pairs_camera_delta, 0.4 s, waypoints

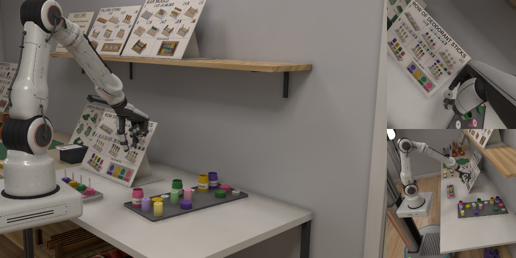R -257 67 1939, 3 98 20, 53 -18 83, 16, tips 21 39 176, 22 91 178, 9 62 102, -14 58 90, -30 56 82. Base. Camera 626, 1 -98 -19

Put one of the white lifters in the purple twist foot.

position x=-162 y=+25 z=+29 rotation rx=+0.0 ry=+1.0 rz=+0.6 grip=-2 thumb thumb_x=+0 thumb_y=+2 thumb_z=+0 index index_x=+0 index_y=-1 index_z=+0 middle middle_x=+0 middle_y=+0 middle_z=+0 ring ring_x=+0 ring_y=-1 ring_z=+1 little little_x=+0 little_y=+0 little_z=+1 | base forward=+0 left=+0 turn_left=+0.0
